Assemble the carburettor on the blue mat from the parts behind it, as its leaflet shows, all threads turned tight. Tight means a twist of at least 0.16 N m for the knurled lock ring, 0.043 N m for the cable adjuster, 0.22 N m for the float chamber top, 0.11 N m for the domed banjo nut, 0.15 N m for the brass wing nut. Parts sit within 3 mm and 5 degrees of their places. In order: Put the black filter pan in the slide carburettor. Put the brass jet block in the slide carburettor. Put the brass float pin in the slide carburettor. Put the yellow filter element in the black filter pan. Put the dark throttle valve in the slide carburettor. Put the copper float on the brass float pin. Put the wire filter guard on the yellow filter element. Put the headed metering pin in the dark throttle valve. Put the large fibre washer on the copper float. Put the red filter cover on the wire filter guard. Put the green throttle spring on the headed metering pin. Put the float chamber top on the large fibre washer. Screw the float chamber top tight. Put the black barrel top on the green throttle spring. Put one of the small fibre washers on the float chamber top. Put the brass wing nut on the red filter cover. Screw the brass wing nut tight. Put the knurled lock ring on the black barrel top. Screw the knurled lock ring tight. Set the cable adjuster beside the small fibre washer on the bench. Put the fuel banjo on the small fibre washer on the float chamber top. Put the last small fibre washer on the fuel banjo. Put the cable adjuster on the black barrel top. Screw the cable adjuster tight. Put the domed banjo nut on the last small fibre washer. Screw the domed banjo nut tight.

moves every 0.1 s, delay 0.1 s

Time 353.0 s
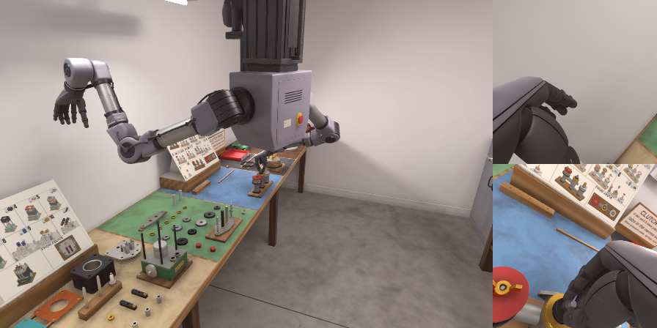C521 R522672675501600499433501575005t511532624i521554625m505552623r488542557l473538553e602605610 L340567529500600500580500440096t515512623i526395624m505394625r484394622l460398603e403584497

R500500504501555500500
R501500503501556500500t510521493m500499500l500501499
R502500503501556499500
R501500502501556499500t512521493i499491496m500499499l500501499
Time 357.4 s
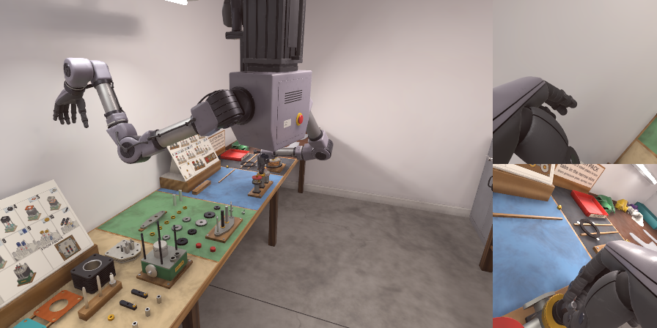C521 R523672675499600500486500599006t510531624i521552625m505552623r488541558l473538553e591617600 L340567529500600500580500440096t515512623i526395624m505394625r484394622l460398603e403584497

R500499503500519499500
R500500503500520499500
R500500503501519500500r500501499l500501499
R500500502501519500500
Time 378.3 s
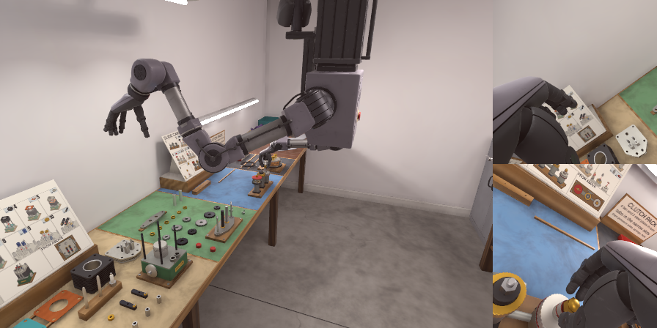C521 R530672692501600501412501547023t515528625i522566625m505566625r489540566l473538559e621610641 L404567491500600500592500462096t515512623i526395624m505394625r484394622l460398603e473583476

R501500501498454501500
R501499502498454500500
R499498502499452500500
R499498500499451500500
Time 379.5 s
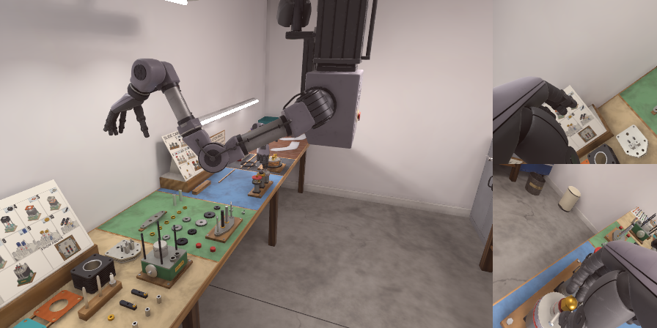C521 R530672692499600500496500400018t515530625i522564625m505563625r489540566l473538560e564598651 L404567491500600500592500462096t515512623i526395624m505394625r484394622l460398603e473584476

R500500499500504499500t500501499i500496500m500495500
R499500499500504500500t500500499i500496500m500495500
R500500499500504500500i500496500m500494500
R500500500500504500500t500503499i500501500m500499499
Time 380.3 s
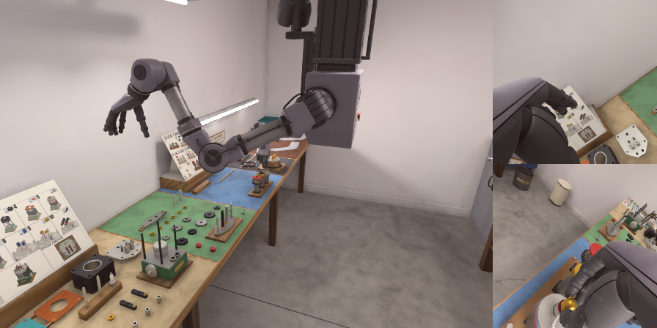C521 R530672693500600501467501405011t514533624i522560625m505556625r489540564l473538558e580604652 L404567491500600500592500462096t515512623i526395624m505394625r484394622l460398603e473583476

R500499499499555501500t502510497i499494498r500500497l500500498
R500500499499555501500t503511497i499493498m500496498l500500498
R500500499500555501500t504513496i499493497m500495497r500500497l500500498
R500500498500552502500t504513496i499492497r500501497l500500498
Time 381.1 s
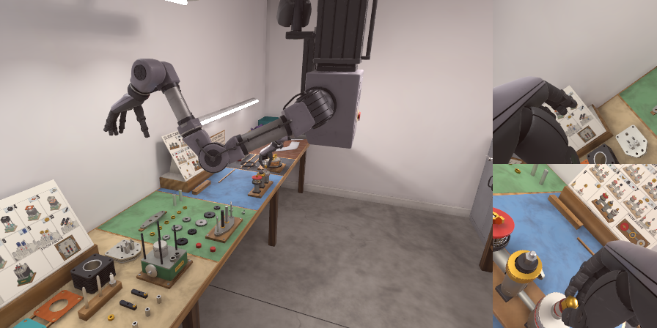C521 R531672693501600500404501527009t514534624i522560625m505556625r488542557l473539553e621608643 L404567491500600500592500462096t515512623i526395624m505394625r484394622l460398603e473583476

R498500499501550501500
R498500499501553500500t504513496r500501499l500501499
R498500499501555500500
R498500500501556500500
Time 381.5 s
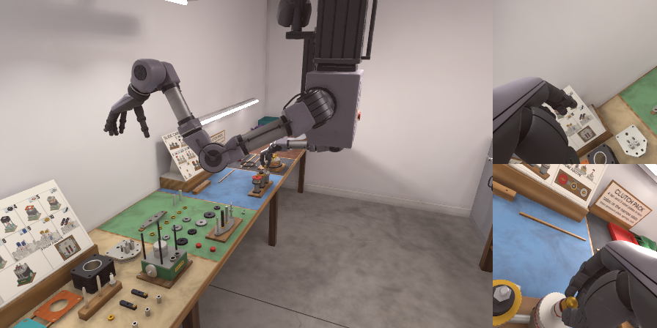C521 R531672693500600499448501585009t514534624i522560625m505556625r488543556l472540551e612621629 L404567491500600500592500462096t515512623i526395624m505394625r484394622l460398603e473584476

R498500500501557500500
R498500500501555499500
R498500500500555499500
R498499501500555499500
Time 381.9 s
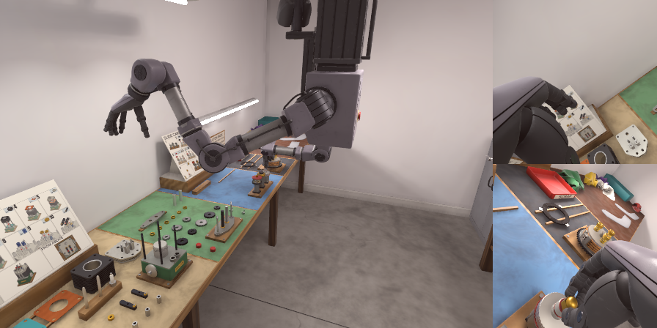C521 R531672693499600499526501596009t514533624i522560625m505556625r488543556l472540551e589627621 L404567491500600500592500462096t515512623i526395624m505394625r484394622l460398603e473584476

R499499501500556499500
R499499501500554499500
R499499501500555499500
R499499500500550499500t505514496
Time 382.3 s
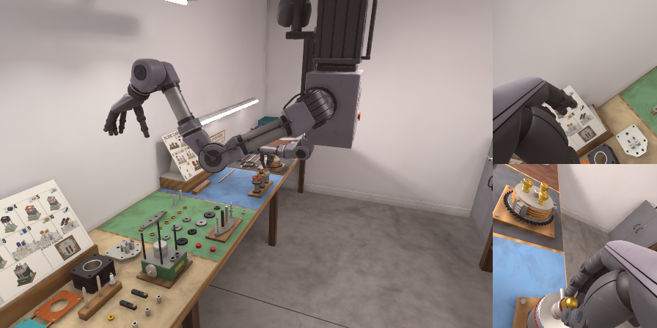C521 R531672692499600500588501547009t514533624i522560625m505556625r488543556l472540551e567620627 L404567491500600500592500462096t515512623i526395624m505394625r484394622l460398603e473584476

R500499500500531499500
R500499501500511499500
hold
hold
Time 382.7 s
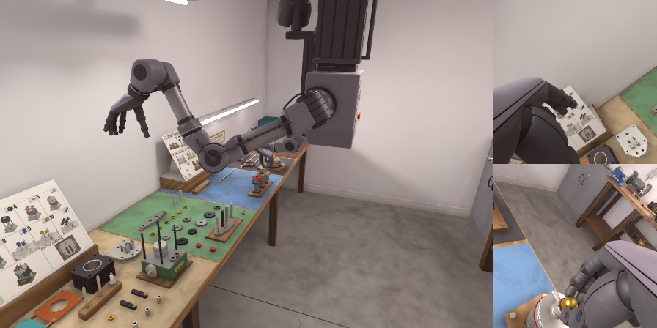C521 R531672692500600500599500511009t515533624i522560625m505555625r488543556l472540551e561615630 L404567491500600500592500462096t515512623i526395624m505394625r484394622l460398603e473584476

R500499501500501500500t503510497i499494498m500498499
R500499501500503500500t501503500i500498500m500499500
R500499501500503499500t500499500i500501500m500501500
R500500501500503499500
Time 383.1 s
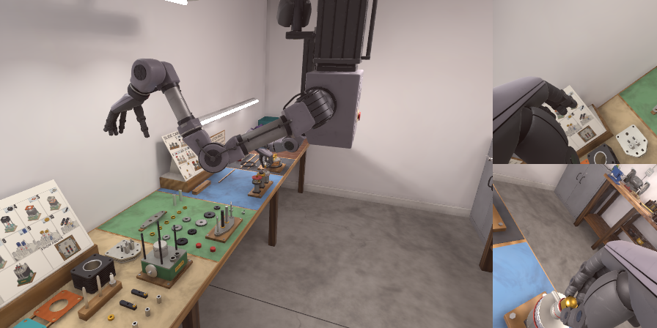C521 R531672692500600500600500509011t515532625i522560625m505556625r488543556l472540551e560614631 L404567491500600500592500462096t515512623i526395624m505394625r484394622l460398603e473583476

R500500501500504500500i500501500m500501500
R500499501500500500500t500499500i500501500m500501500
R500500501500481500500t501497500i500503500m500504500
R500501501500460500500t501495500i500504500m500508500r500499503l500499503
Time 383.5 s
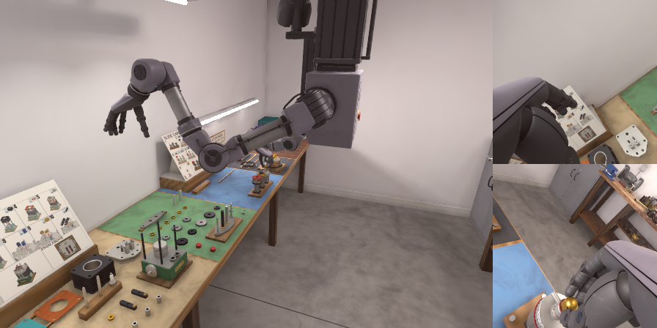C521 R530672693500600500600500509014t515531625i522562625m505558625r488543556l472540551e561615630 L404567491500600500592500462096t515512623i526395624m505394625r484394622l460398603e473583476

R500501500500449500500t500497500m500509500r500499505l501498505
R499500500500448500500t500499500r500499505l501498506
R499500500500449501500m500502500r500499505l500499505
R500500500500448501500m500499500r500499505
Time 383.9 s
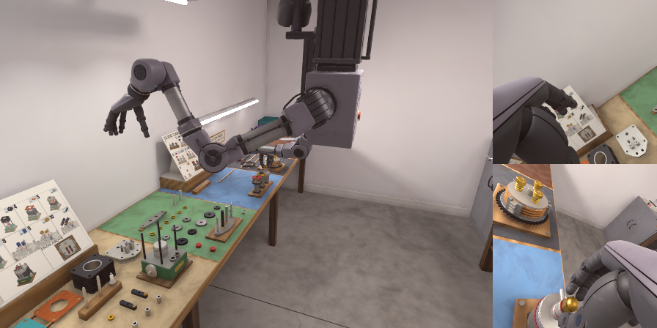C521 R530672693500600499569500572024t515527625i522565625m505567625r488542561l473538557e579625622 L404567491500600500592500462096t515512623i526395624m505394625r484394622l460398603e473583476

R500500500501447500500r500499504l500500502
R500500499501448501500r500499503
R500500499500449501500
R500500500499448501500
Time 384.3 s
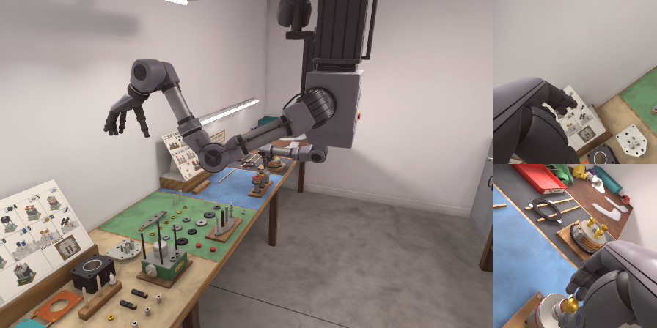C521 R530672692501600500498500600023t515527625i522565625m505566625r489540565l473538559e602625623 L404567491500600500592500462096t515512623i526395624m505394625r484394622l460398603e473583476

R499500500499448501500
R500500500499449501500
R500500500499449501500
R500499500499449501500
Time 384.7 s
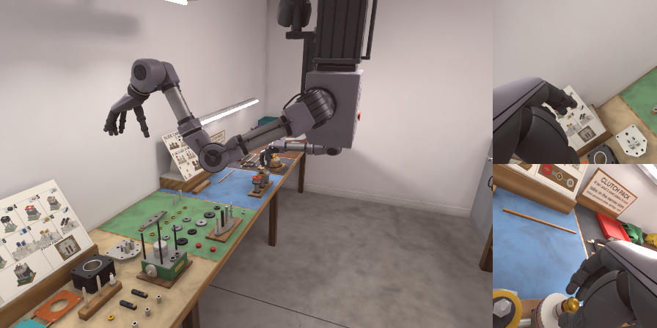C521 R530673692501600500429501571023t515527625i522565625m505566625r489540566l473538559e618615635 L404567491500600500592500462096t515512623i526395624m505394625r484394622l460398603e473583476

R501499501499451501500
R501500501499455501500
R500499501499455501500
R500499501499453500500
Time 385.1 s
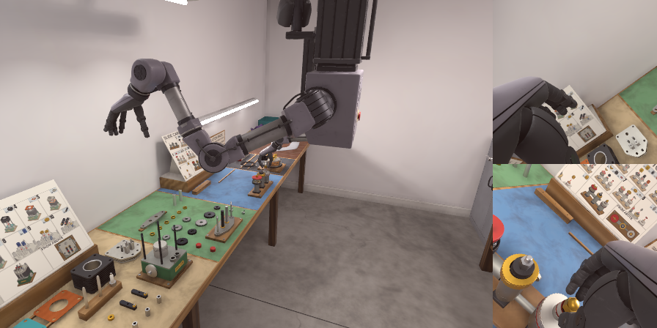C521 R530673692501600501400501507023t515527625i522565625m505566625r489540566l473538559e618605648 L404567491500600500592500462096t515512623i526395624m505394625r484394622l460398603e473583476

R500498501499452500500
R500499500498450500500
R500499500498449500500
R499498500498449500500
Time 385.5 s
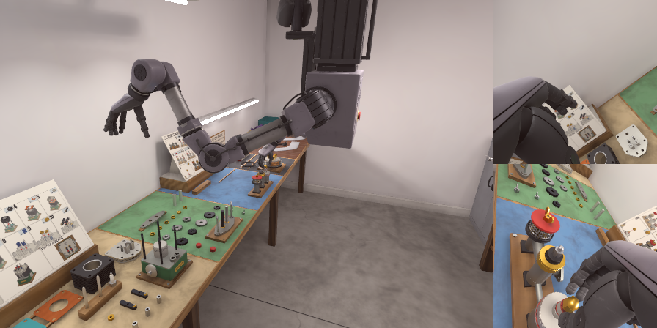C521 R531673693500600502421501439023t515527625i522565625m505566625r489540566l473538559e597605652 L404567491500600500592500462096t515512623i526395624m505394625r484394622l460398603e473584476

R499499499499448499500
R499499499499448499500
R499498497499460498500t500504500i500497500m500497500
Rt500506500i500496500m500495500
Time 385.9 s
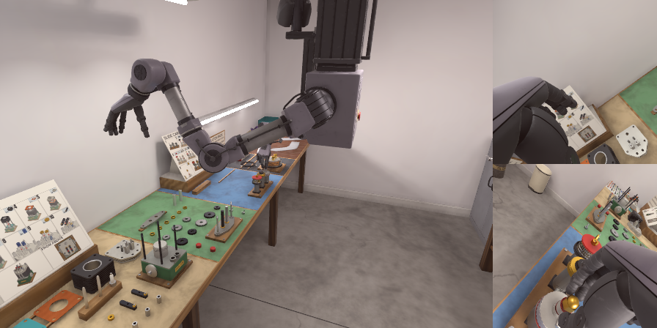C521 R531673693498600501482500402023t515528625i522565625m505566625r489540566l473538559e568600651 L404567491500600500592500462096t515512623i526395624m505394625r484394622l460398603e473584476

R501499498499497498500i500496500
R501499499499503499500t499500500i500495500m500495500
R499499499500504500500i500495500m500495500
R500500499500504500500t500500499i500495500m500495500
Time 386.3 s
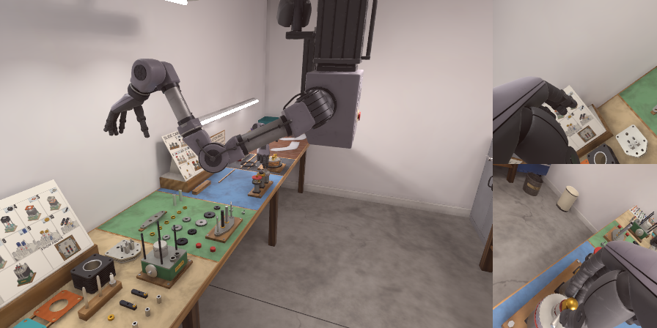C521 R531672692500600500489500401015t515530625i522560625m505560625r489540566l473538559e567600651 L404567491500600500592500462096t515512623i526395624m505394625r484394622l460398603e473583476

R500500500500503500500i500501500m500498500
R500500500500503500500t501508498i500498499m500499499
R500500501500515500500t501514497i500495498m500497498r500500497l500500498
R500500501500535500500t501513497
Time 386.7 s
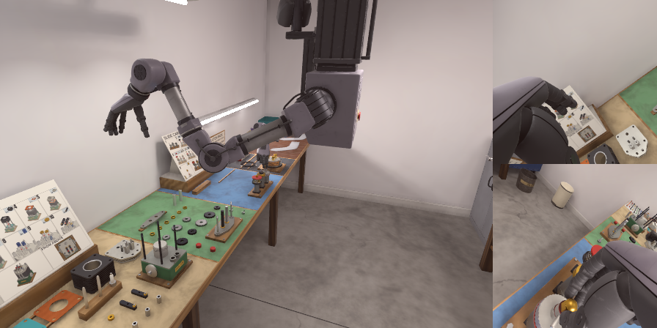C521 R530672692500600500482500402013t515530624i521559625m505557625r489540566l473538559e572602651 L404567491500600500592500462096t515512623i526395624m505394625r484394622l460398603e473583476

R500500501500549500500i499494498m500497498r500500497l500500497
R500500499500554500500t502511497i499492497m500496498r500500497
R500500499500556501500t503512497i499491497m500495498l500500498
R500500499499554501500t504513496r500500497l500500498
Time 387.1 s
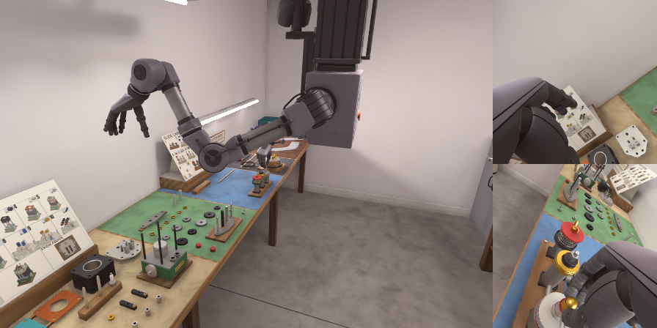C521 R530672693502600501422502437010t513533624i522559625m505556624r489540562l473538556e602605651 L404567491500600500592500462096t515512623i526395624m505394625r484394622l460398603e473583476

R500500499499552502500r500501497l500500498
R500500499500550502500l500501498
R499500498500548501500i499491497r500501497l500501498
R499500498500547501500
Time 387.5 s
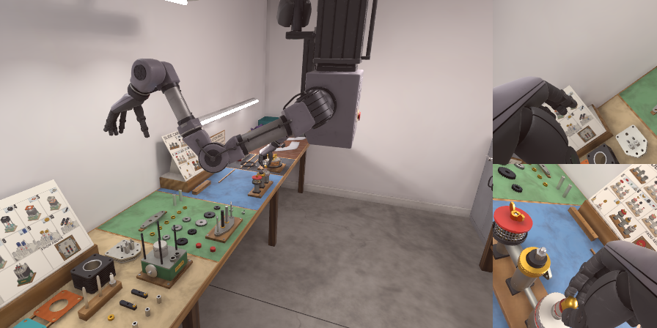C521 R530672693501600500400501507009t514533624i522559625m505556624r488541558l473538554e619606646 L404567491500600500592500462096t515512623i526395624m505394625r484394622l460398603e473583476

R499500498501547501500r500501498l500501498
R499500499501550501500
R498500499501552500500
R498500499501555500500
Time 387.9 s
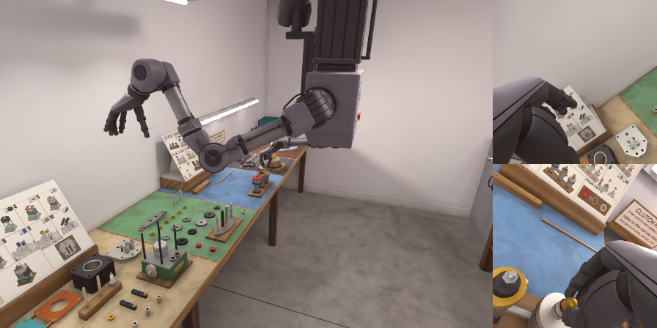C521 R531672693500600499429501570009t514533624i522559625m505556625r488542556l472539551e617617633 L404567491500600500592500462096t515512623i526395624m505394625r484394622l460398603e473584476

R498500500501556500500
R499500500501556500500
R499500500500555499500
R499500500500556499500
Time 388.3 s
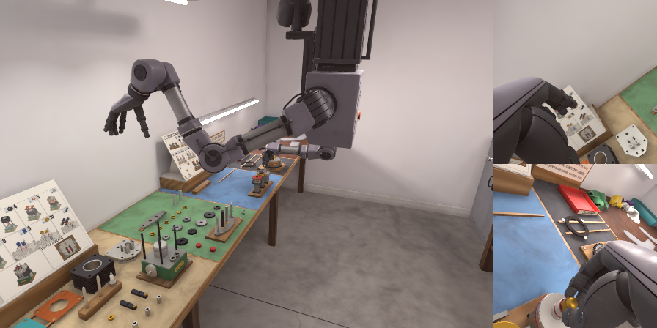C521 R531672693499600500502500600009t514533624i522559625m505556624r488542556l472539551e597626622 L404567491500600500592500462096t515512623i526395624m505394625r484394622l460398603e473584476

R499500500500555499500
R499500500500555499500t505513496m500497499r500501500l500501499
R499500500500555498500
R499500500500554498500
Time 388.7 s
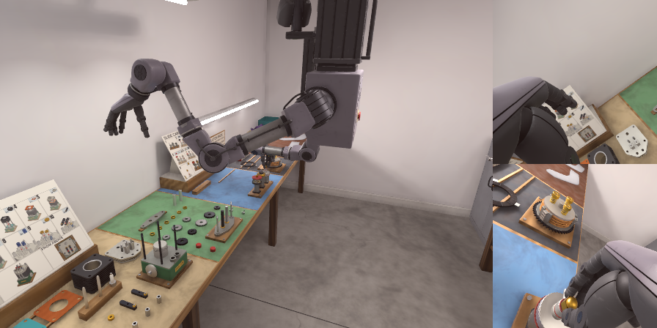C521 R531673693499600500573501568009t514533624i521559625m505556624r488543556l472540551e573623624 L404567491500600500592500462096t515512623i526395624m505394625r484394622l460398603e473584476

R499499500500554499500
R500499500500538499500
hold
hold
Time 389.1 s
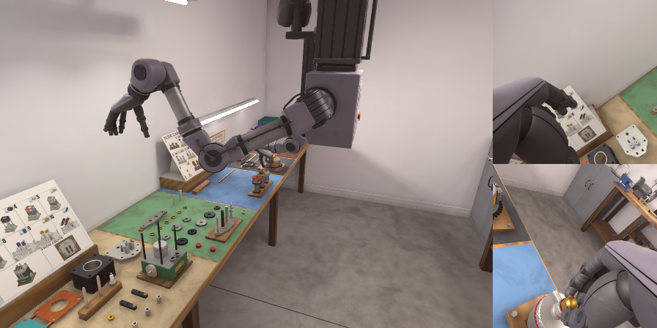C521 R531673692500600500599500512010t515533624i522559625m505556625r488543556l472540550e561615630 L404567491500600500592500462096t515512623i526395624m505394625r484394622l460398603e473584476

hold
R500500501500502500500t503511497m500498499
R500500501500504500500t501505499i500496499m500499500
R500500501500504500500t500499500i500501500m500501500
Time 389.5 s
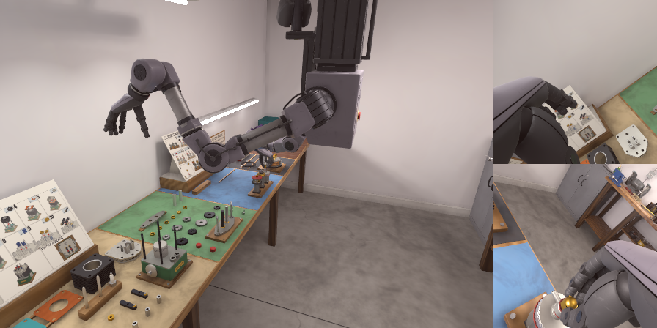C521 R531673692500600500599500510010t515533624i522559625m505556624r488543556l472540550e560614631 L404567491500600500592500462096t515512623i526395624m505394625r484394622l460398603e473583476

R500500501500503500500
R500500501500503500500i500501500m500501500
R500499500500500500500t501500500i500501500m500501500
R499500500500481500500t501498500i500502500m500503500
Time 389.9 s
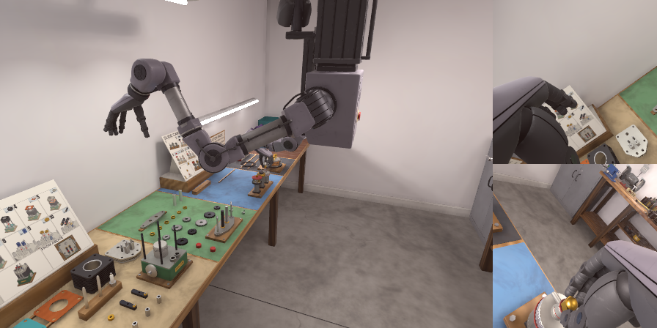C521 R531673693500600500600500506013t514531624i522561626m505557625r488543556l472540550e560614631 L404567491500600500592500462096t515512623i526395624m505394625r484394622l460398603e473584476

R499500500500460500500t501495500i500505500m500507500r500499502l500499502
R500501500500450500500t500496500m500509500r500499505l500499504
R500500501500447500500t500499500m500508500r500499505l500499505
R500500500500447500500m500503500r500499505l500499505
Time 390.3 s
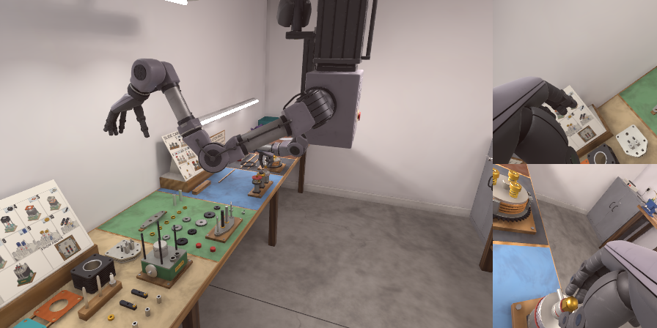C521 R530672693500600500581500559024t515527624i522565626m505565625r488542559l472539553e574624623 L404567491500600500592500462096t515512623i526395624m505394625r484394622l460398603e473583476

R500500500500448500500m500499501r500499505l500499504
R500500500500448501500r500499504l500499504
R500500500500448501500m500499500r500499503
R500500499500448501500
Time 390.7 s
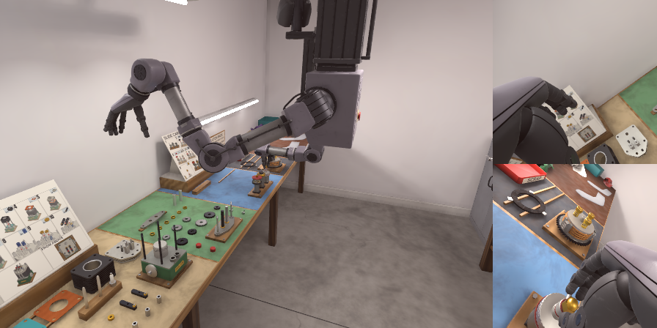C521 R530672693501600500516500599023t515528624i522566626m505566626r489541565l473538559e597626622 L404567491500600500592500462096t515512623i526395624m505394625r484394622l460398603e473583476

R499500499500448501500
R500499500500447501500
R500499500499447501500
R500500500499449501500
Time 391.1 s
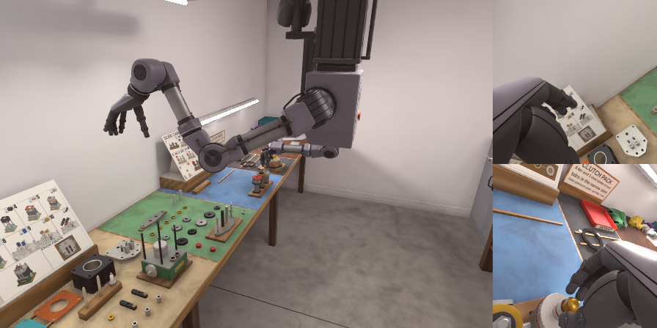C521 R530672692502600501442500581023t515528624i522566626m505566625r489540566l473538560e616618632 L404567491500600500592500462096t515512623i526395624m505394625r484394622l460398603e473583476

R500500500499451501500
R501500500499452501500
R501499501498455501500
R500499501498455500500
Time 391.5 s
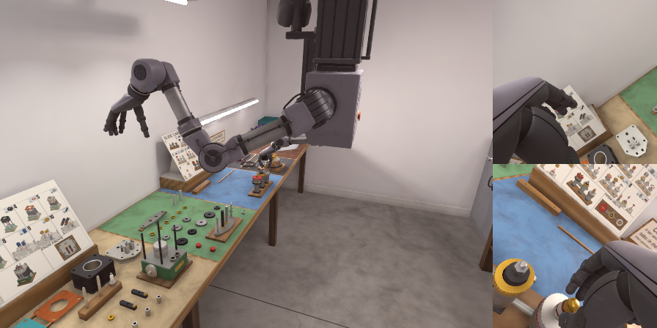C521 R530673692501600501402501522023t515528624i522566626m505566625r489540566l473538560e620606646 L404567491500600500592500462096t515512623i526395624m505394625r484394622l460398603e473583476

R500499501499453500500
R500498501499451501500
R500498500498451500500
R499499500498449500500
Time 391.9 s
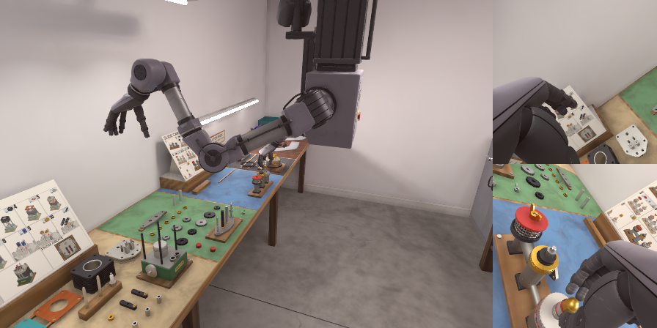C521 R531673692500600502411501454023t515528624i522566626m505566625r489540566l473538560e604605651 L404567491500600500592500462096t515512623i526395624m505394625r484394622l460398603e473584476

R499499500498448500500
R500499499499447499500
R499499499500447498500
R499498497499457498500t500503500i500496500m500497500
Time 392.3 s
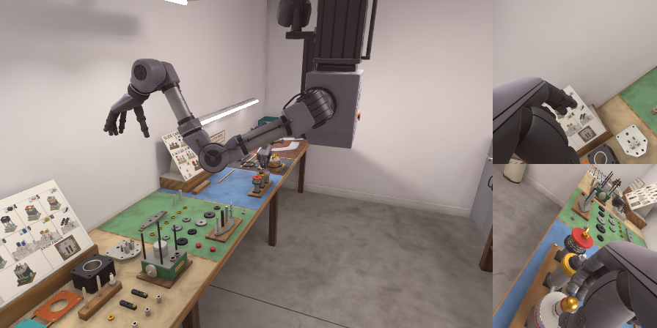C521 R531673693499600502468501405023t515528624i522566626m505566625r489540566l473538560e572602652 L404567491500600500592500462096t515512623i526395624m505394625r484394622l460398603e473584476

R499497497498479498500t500505500i499494500m500495500
R501499498499496498500i499494500
R500499499500503499500t500502500i499493499m500495500
R500499499500504500500t500499500i499493500m500495500
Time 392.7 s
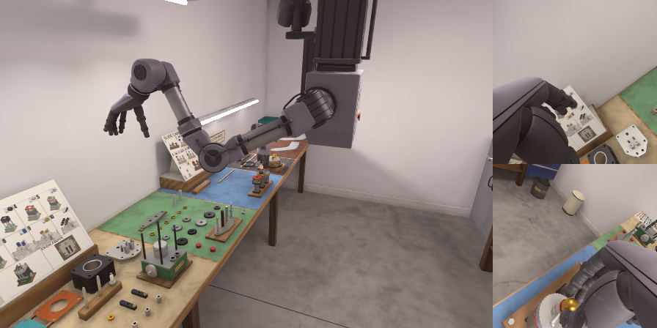C521 R531672692500600500495500400015t515531625i522560626m505561625r489540566l473538560e565599651 L404567491500600500592500462096t515512623i526395624m505394625r484394622l460398603e473584476

R500499500500504500500i500499499m500495500
R500500500500504500500m500495500
R500500500500504500500t500505499i500495498m500499499
R500500501500513500500t501510497i499491498m500498498r500500498l500500499
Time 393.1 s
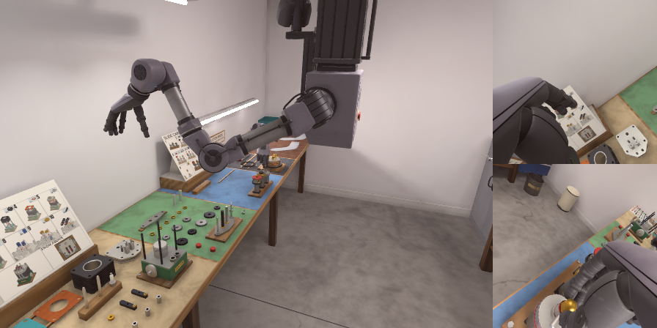C521 R531672692500600500489500401014t515529625i521559625m505557626r489540566l473538560e568600651 L404567491500600500592500462096t515512623i526395624m505394625r484394622l460398603e473583476

R500501502500533500500t501513496i499490498m500496497r500500497l500500497
R500501502500549500500t501513497
R500500500500554500500t502512497i499488496m500496498r500500497
R500499500500556501500t503512497i499487496m500495498r500500497l500500498
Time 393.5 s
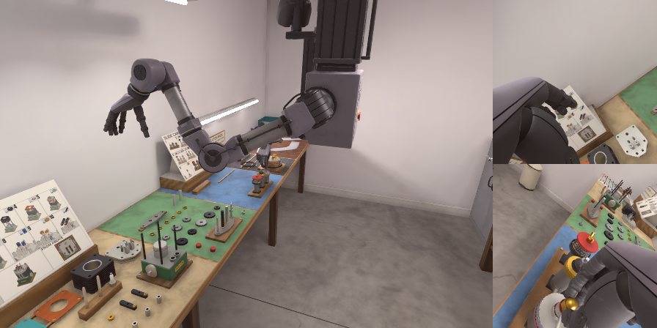C521 R530673692501600501441502419010t513533624i521559626m505556624r489540563l473538557e592605652 L404567491500600500592500462096t515512623i526395624m505394625r484394622l460398603e473583476

R500500500500555501500t504513496l500500498
R500500499500553501500r500500497l500500498
R501500499500550502500t505514496l500500498
R500500499500547502500r500501497l500501498
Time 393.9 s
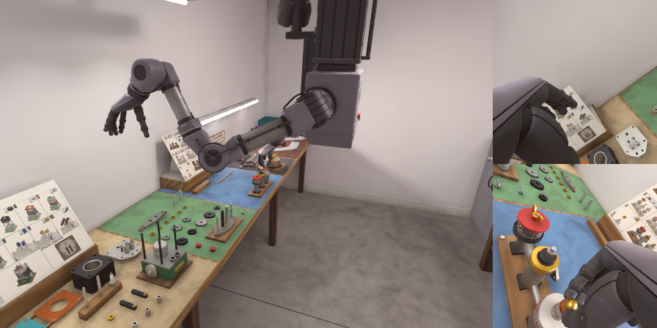C521 R530672692502600500401502485010t513532624i521558627m505556624r489540559l473538555e616604649 L404567491500600500592500462096t515512623i526395624m505394625r484394622l460398603e473583476

R500500499500546501500
R499500499501546501500i499487495m500496498r500501498l500501498
R499501499501549501500
R500500499501553500500
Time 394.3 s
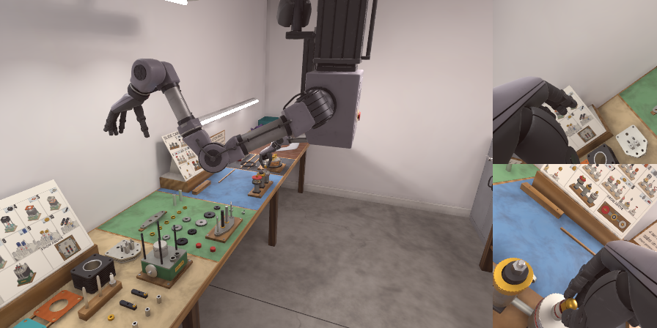C521 R530672693501600500413501550010t513532624i521558627m505556624r488541557l473539552e620613638 L404567491500600500592500462096t515512623i526395624m505394625r484394622l460398603e473583476

R500500499501555500500r500502499l500501499
R499501499501556500500
R499500500501557500500
R499500500500556499500
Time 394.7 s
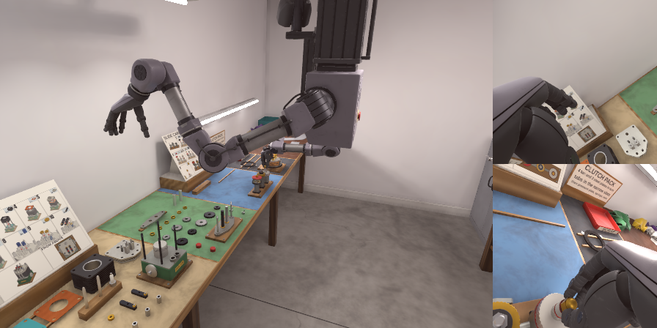C521 R530672693499600500476500597009t514532624i521558626m505556624r488543556l472540551e604625624 L404567491500600500592500462096t515512623i526395624m505394625r484394622l460398603e473584476

R499500499500555499500
R499500499500556499500
R499500499500556499500
R499500499500556499500t506514496m500497499
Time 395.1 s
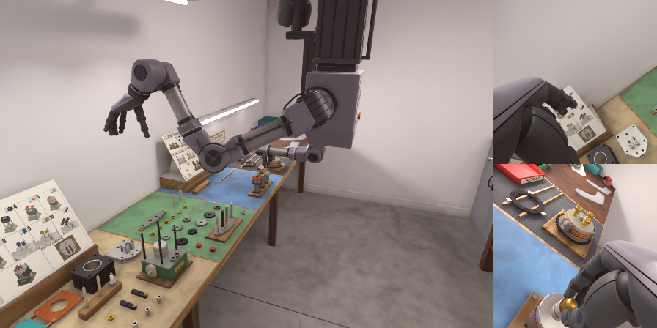C521 R531673693499600500554501584009t514532624i521558626m505556624r488543556l472540551e580625622 L404567491500600500592500462096t515512623i526395624m505394625r484394622l460398603e473584476

R499500500500555499500
R499500500499554499500
R499499500499542499500
R499499500500521499500
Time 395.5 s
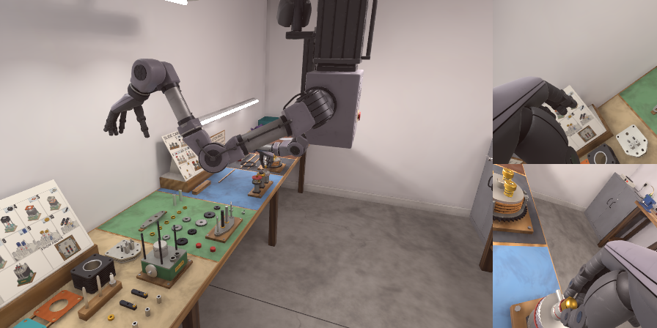C521 R531673693499600500598501521010t514532624i521558626m505556624r488543556l472540551e562616630 L404567491500600500592500462096t515512623i526395624m505394625r484394622l460398603e473584476

hold
hold
hold
R499500500499501500500t502507498i499494498m500499499
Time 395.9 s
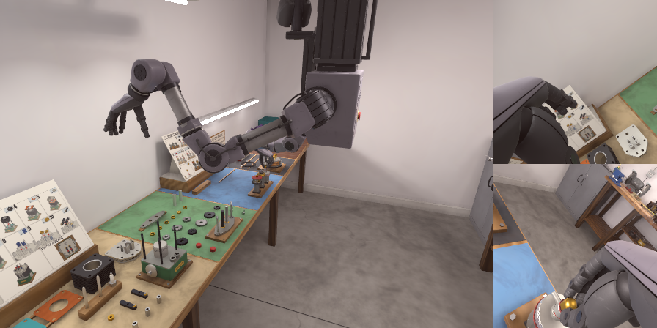C521 R531673692500600501599500511010t515532624i521558626m505555624r488543556l472540551e561615630 L404567491500600500592500462096t515512623i526395624m505394625r484394622l460398603e473584476

R499500501499503500500t500499500i500501500m500501500
R499500501500503500500
R499500500500503500500m500501500
R499500500500504500500t500499500i500501500m500501500
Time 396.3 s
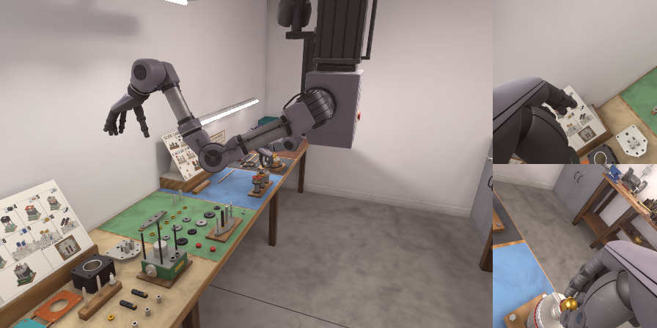C521 R531673693500600500600500507013t515531624i522560627m505557625r488543556l472540551e560614631 L404567491500600500592500462096t515512623i526395624m505394625r484394622l460398603e473583476

R500499500500500500500t500498500m500502500
R500500500500481500500t500495500i500505499m500506500r500499501l500500501
R500501500500460500500i501508498m500509500r500498505l500499504
R499501500500450500500t500498500i501505499m500509500r500497506l501498505
